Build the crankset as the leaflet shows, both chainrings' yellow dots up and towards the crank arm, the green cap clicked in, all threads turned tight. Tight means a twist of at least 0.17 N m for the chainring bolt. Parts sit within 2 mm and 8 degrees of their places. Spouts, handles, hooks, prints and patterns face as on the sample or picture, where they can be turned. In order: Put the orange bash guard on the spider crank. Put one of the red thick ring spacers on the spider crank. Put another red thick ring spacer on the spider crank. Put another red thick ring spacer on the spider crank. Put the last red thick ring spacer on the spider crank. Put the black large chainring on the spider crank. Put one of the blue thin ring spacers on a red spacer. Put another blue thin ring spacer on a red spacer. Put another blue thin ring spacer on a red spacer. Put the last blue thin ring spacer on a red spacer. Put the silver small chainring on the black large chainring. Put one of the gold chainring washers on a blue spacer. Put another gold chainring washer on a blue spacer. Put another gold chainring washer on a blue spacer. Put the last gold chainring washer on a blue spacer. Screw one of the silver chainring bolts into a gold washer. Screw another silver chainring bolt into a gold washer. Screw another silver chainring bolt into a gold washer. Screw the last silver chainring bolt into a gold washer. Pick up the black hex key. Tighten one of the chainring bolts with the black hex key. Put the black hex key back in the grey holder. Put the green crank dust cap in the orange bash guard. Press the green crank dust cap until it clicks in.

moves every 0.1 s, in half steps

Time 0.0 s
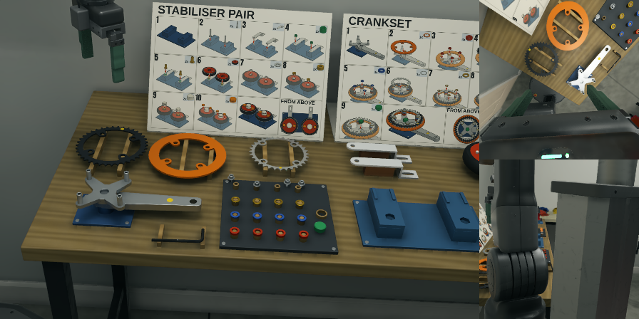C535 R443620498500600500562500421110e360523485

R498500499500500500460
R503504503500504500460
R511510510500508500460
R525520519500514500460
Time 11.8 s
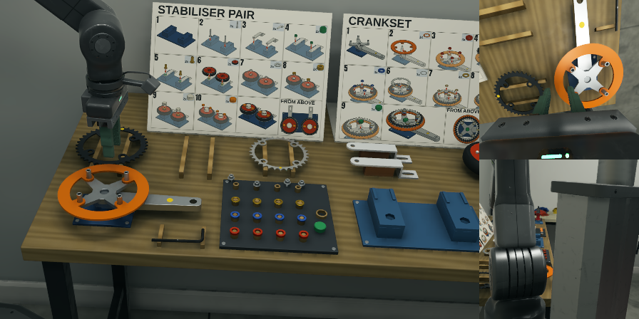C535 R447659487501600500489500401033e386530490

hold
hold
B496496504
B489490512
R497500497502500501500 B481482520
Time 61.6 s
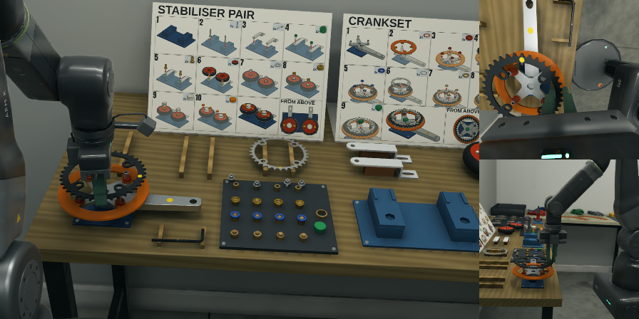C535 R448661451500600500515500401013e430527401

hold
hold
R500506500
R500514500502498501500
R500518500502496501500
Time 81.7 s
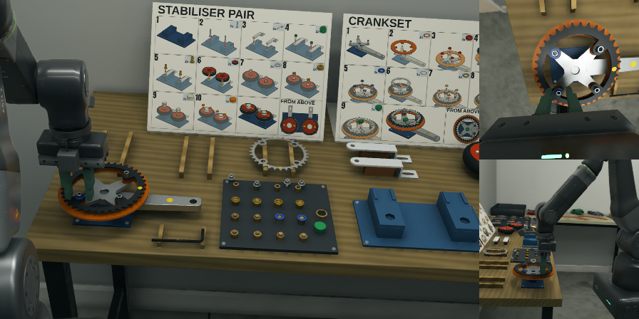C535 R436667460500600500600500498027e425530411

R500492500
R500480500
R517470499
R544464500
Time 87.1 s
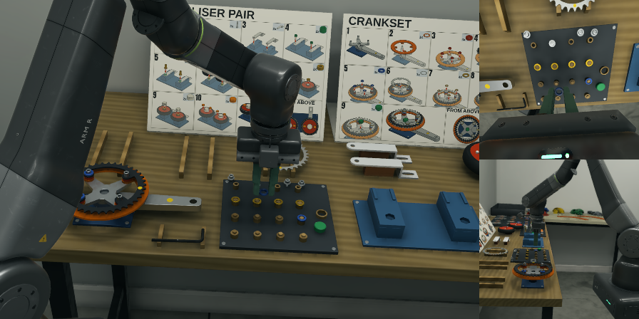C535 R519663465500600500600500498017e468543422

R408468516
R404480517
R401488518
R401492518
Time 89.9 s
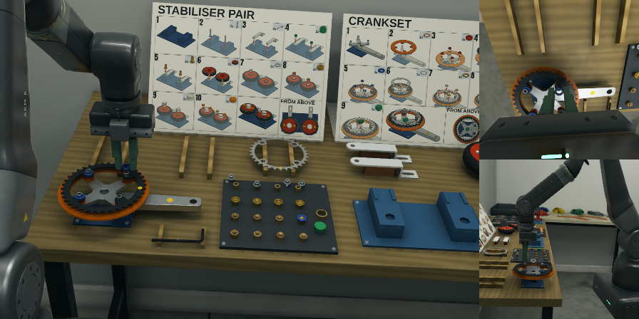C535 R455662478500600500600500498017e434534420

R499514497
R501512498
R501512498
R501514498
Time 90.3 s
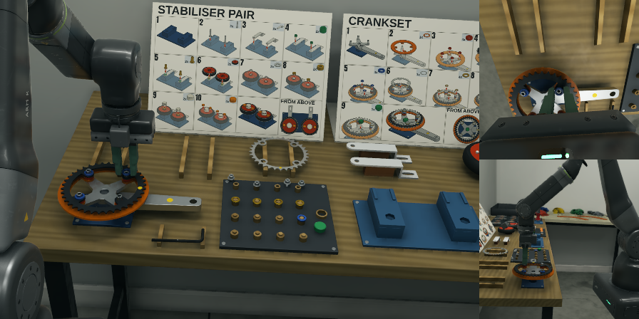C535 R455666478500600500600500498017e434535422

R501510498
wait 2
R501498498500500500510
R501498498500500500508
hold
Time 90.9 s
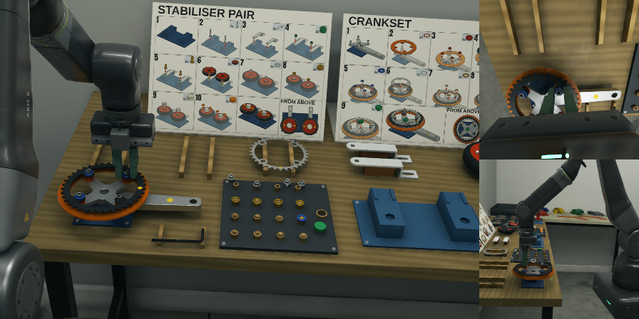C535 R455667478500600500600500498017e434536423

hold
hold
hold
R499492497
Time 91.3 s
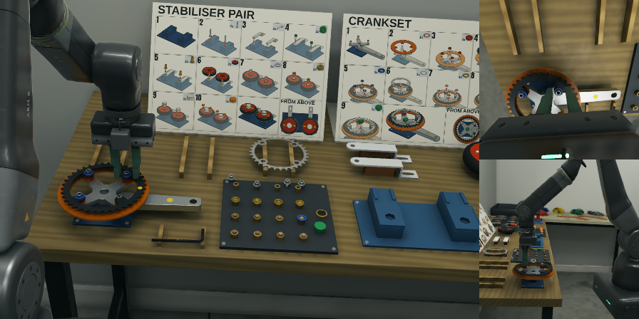C535 R455667478500600500600500498025e434536423

R499482497
R512472496
R536466493
R563468489500498500503
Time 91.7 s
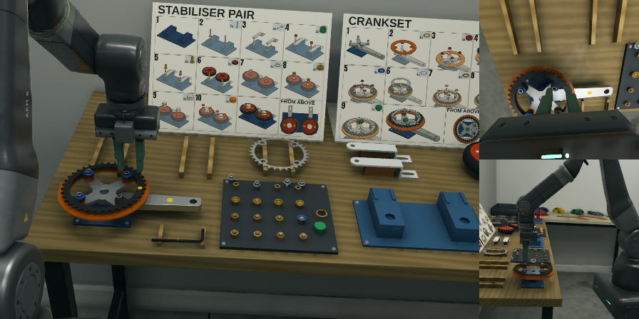C535 R459661477500600500600500498025e435534419

R583480483
R597492482500498500500
R601496483500496500500
R601498483
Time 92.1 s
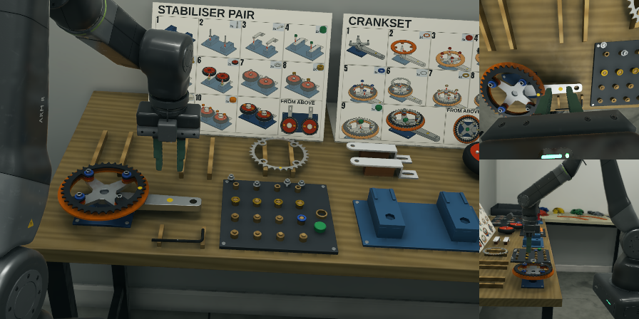C535 R479659474499600500600501501028e445534418

R599500482501496498500
R599500482501496498500
R599498480499496497500
R601498483
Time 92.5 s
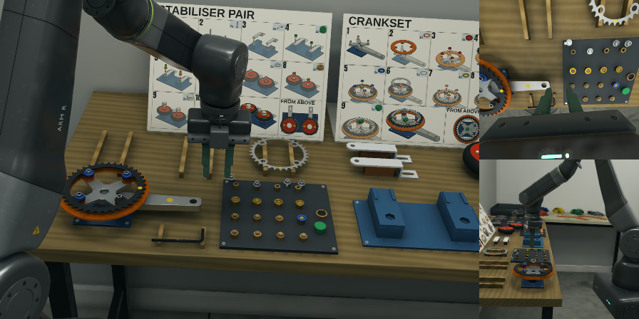C535 R501659470500600500600500504028e456537419

R599502482501496498500
R599504482
R597508482500498500500
R590516483500498500500
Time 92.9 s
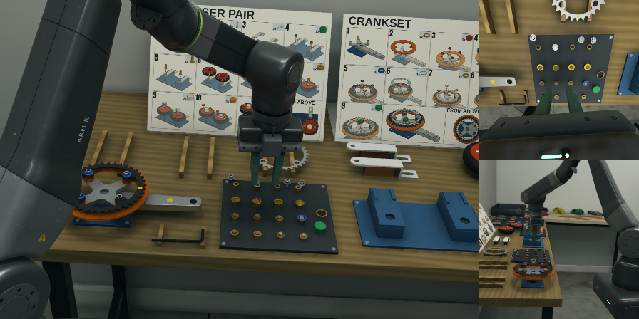C535 R521660467500600500600500505028e468543421

R581524485501496498500
R565534488
R547546490
R530544493
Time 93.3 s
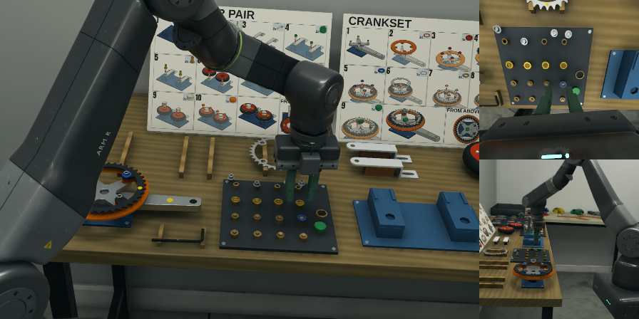C535 R539668464499600500600500508028e479551424

R512532496
R501520498
R498508499
hold
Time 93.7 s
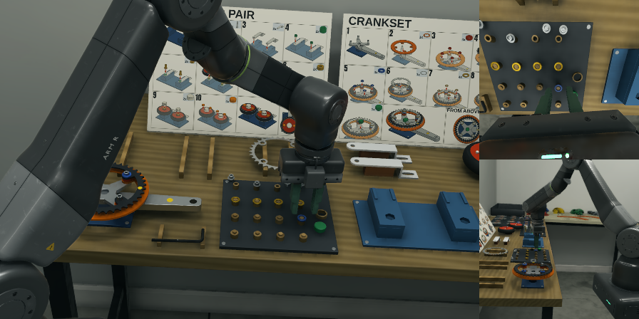C535 R541673464500600500600500508028e482553426

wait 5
R496498499
hold
hold
hold
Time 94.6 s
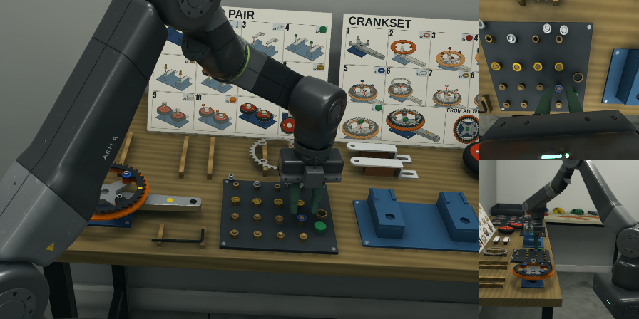C535 R541673464500600500600500507028e482553426

R497508497500494500500
R495516496500490500500
R497520497500492500500
R498518499
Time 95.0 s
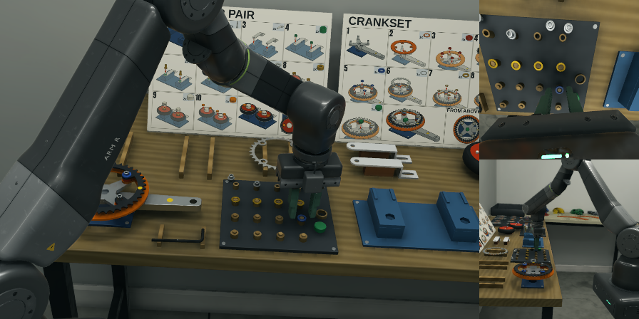C535 R540677463500600500599500513028e483555427

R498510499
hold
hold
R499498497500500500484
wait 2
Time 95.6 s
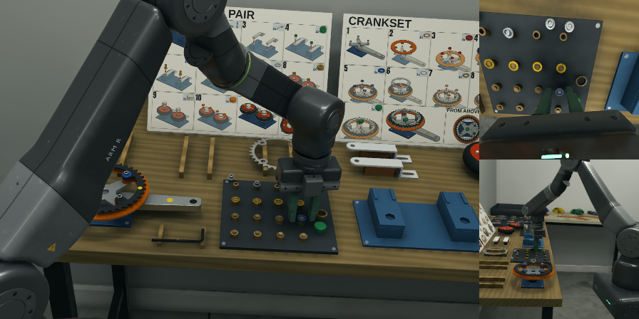C535 R540678463500600500599500513028e483556427

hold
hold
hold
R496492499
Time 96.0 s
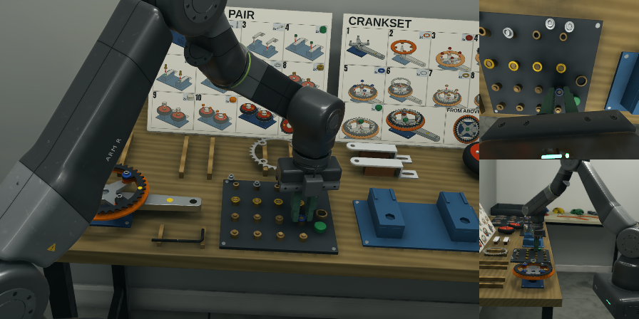C535 R540678463500600500599500513017e483556427

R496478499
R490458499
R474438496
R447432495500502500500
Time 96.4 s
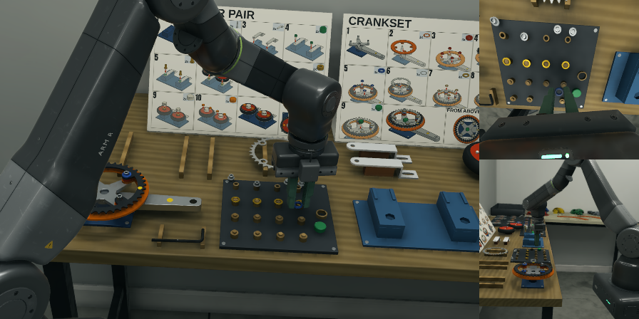C535 R538670463500600500599500513018e479550424

R422442495500504500500
R403458493500506500500
R395472493500506500500
R392484494499506502500
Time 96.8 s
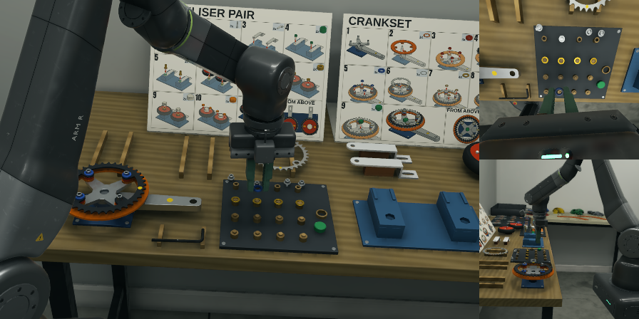C535 R515660462501600500600499508017e464539418

R392492494499506502500
R391496493
R391498493500504500500
R391498493500506500500
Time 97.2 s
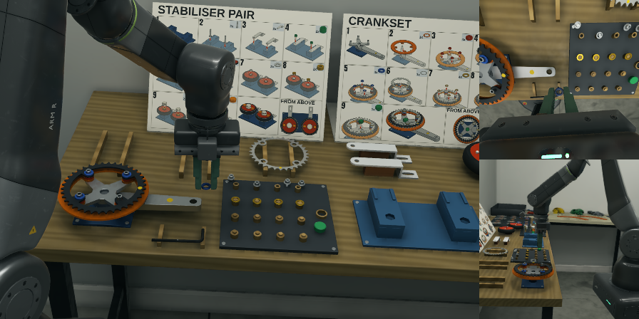C535 R491659461501600500600499504017e451533413

R391498493501506503500
R391498493501506503500
R391500493500506500500
R396502495500504500500
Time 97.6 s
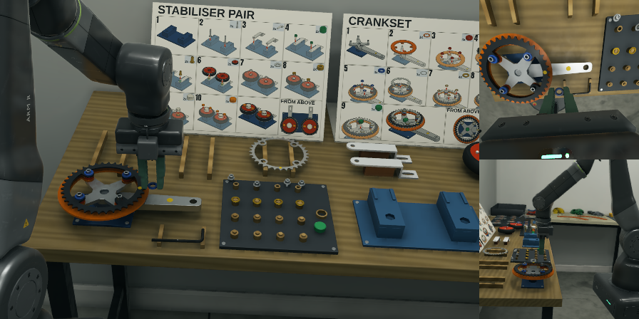C535 R467659460501600500600499500017e439530408

R409504495499504502500
R434506495
R465512497
R485512499
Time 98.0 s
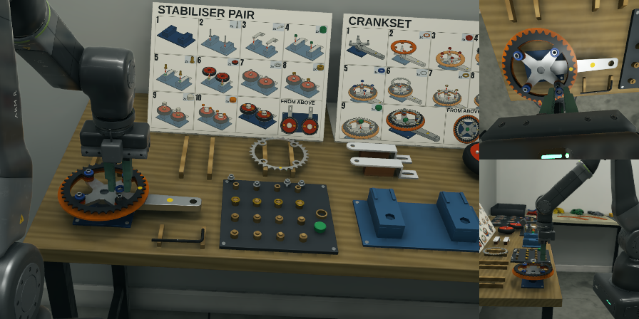C535 R455661459500600500600500499017e433529407

hold
R498500499
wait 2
R500500500
hold
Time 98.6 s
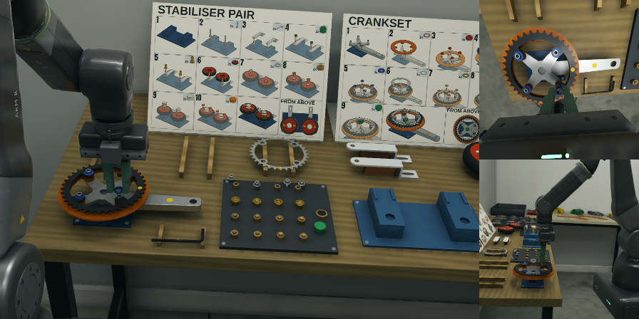C535 R454662459500600500600500499017e433529408

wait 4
R501500498
hold
hold
hold
R500506500
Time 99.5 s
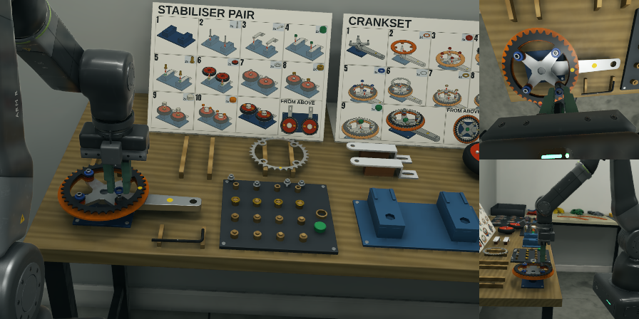C535 R454662459500600500600500499017e433529408

R500512500
R498514499
R499514497
R501514498
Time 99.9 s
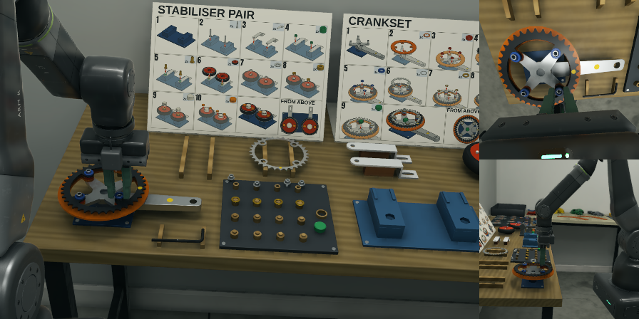C535 R454665459500600500600500499017e433530411

R501514498
hold
hold
hold
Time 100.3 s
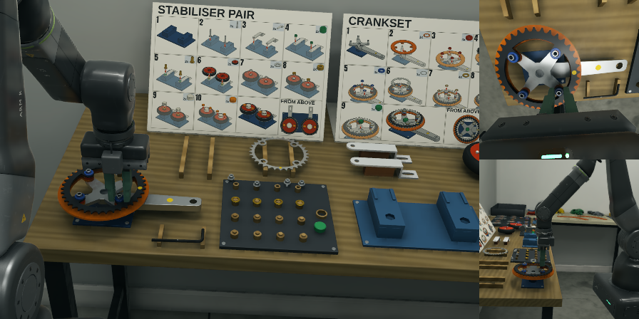C535 R454667459500600500600500499017e434531413

R501500498500502500510
R501500498500502500508
hold
hold
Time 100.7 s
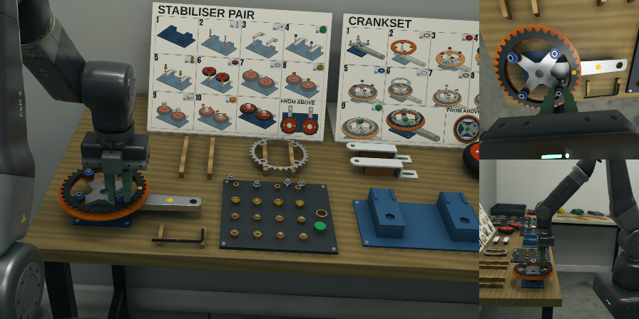C535 R454667459500600500600500498022e434531413

hold
hold
R498492499
R498478499
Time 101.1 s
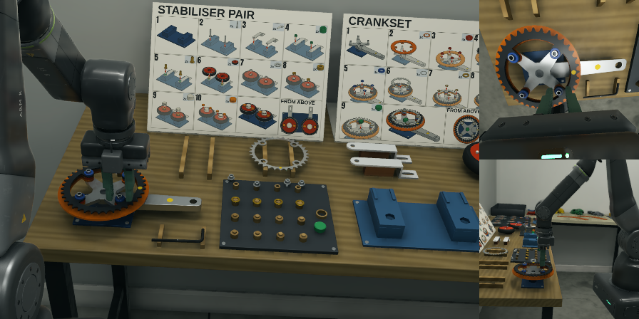C535 R454666459500600500600500498025e434531412

R511468506500506500500
R531466515500518500500
R546472526500528500500
R555484531500534500500
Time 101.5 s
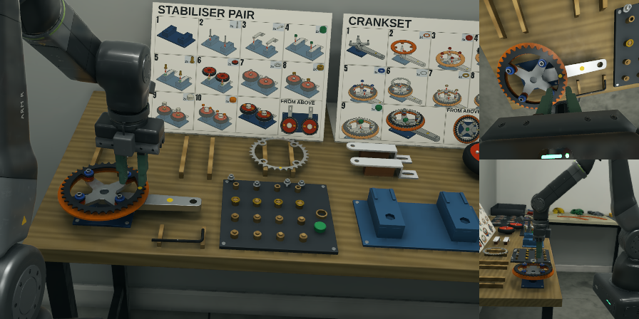C535 R460660463500600500599500485025e436530409

R559492532500536500500
R561496533501538498500
R561498533501538498500
R558500534500536500500
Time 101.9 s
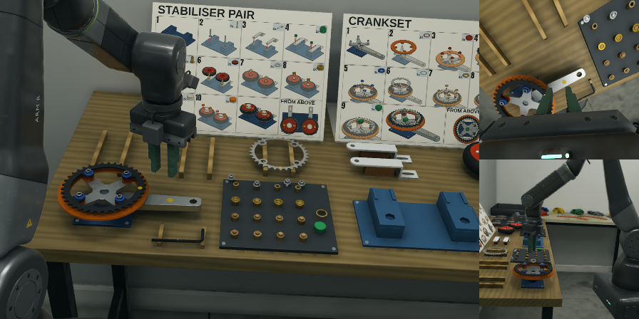C535 R475659471500600500589500455025e442533415

R558500534500536500500
R558500534501536498500
R559498532501538498500
R559498532500538500500
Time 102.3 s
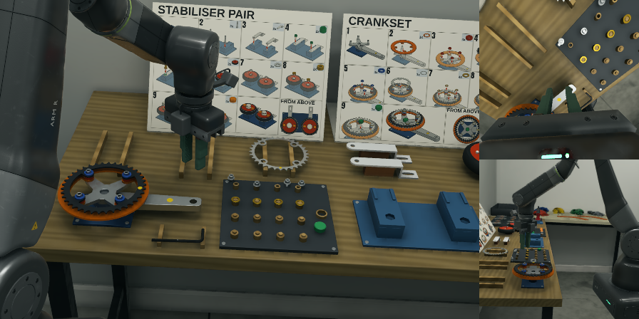C535 R489659479500600500573500431025e449537422

R559498532502536501500
R559500532501536498500
R559498532501536498500
R558498534500536500500
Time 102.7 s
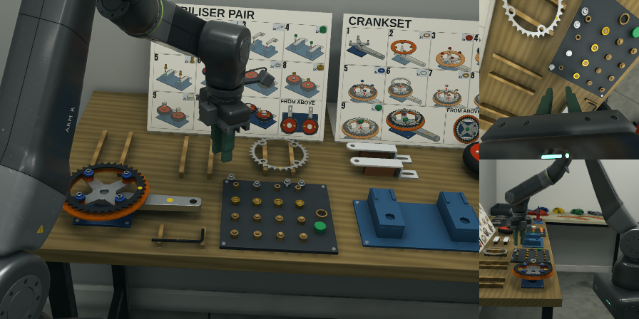C535 R501659486500600500554500416025e456543428

R559500532500538500500
R559502532501538498500
R559502532503536499500
R557504532502536501500
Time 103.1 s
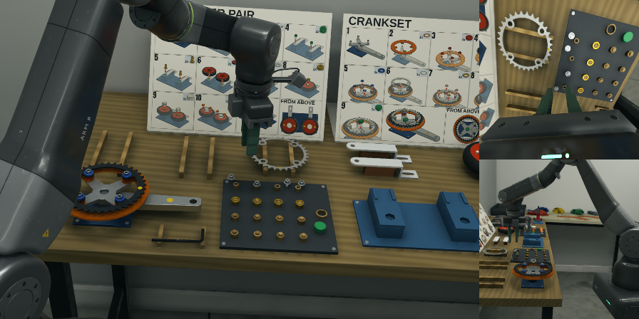C535 R516660495500600500524500403025e464550435

R557508532500536500500
R558516534501536498500
R555528531501534498500
R548540527500530500500
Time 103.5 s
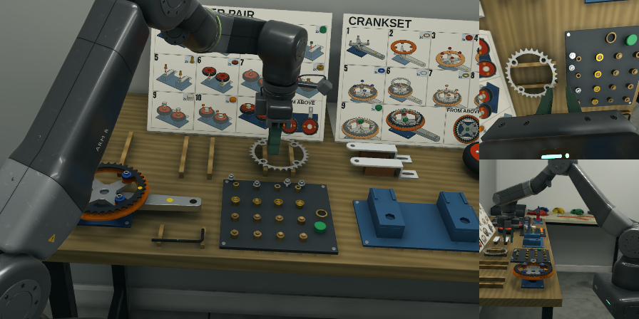C535 R527664501500600500500500400025e472560441

R532542517500522500500
R515536507
R502520501503502499500
R499508497
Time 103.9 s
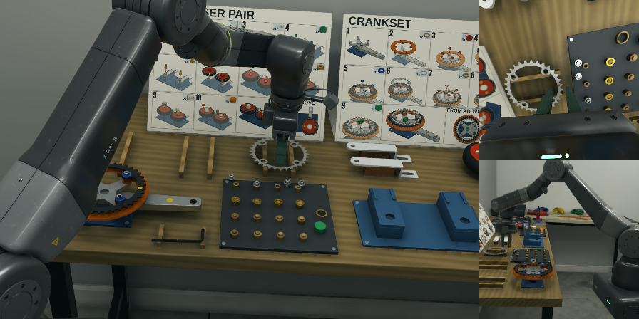C535 R532672504500600500490500401025e476567445

R499502497
hold
hold
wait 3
R497496497
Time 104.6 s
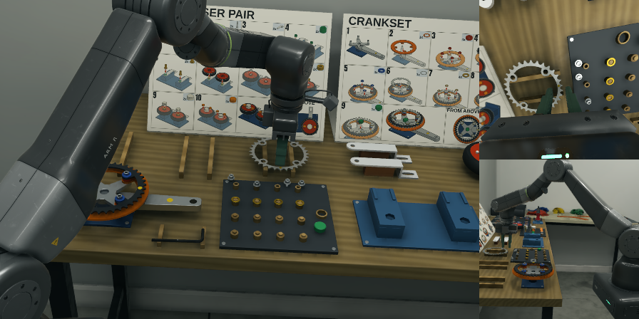C535 R532672504500600500490500401025e476568445

hold
hold
hold
R497506497
